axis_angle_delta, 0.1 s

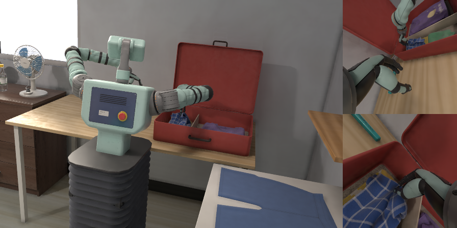R 662 -193 86, -12 0 -99, 99 1 -12, 0, tips 15 40 102, 17 50 106, 3 40 102. L 522 101 247, 0 0 -100, -67 74 0, 43, tips 12 -11 105, 18 -67 106, 3 -67 105. Base. Camera -1349 -596 748, 93 22 -31, 25 -96 8

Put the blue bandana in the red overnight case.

right position: 1.5 0.0 -1.3; rotation: -0.03 -1.00 0.01 1.7; thumb: 0.2 2.0 -1.1; index: -0.1 -2.2 -1.0; middle: 0.1 -0.3 -0.2
left position: 0.0 0.0 0.0; gripper: 4.3; thumb: 0.0 0.0 0.0; index: 0.0 0.1 0.0; middle: 0.0 0.0 0.0
base: 0.0 0.0 0.0
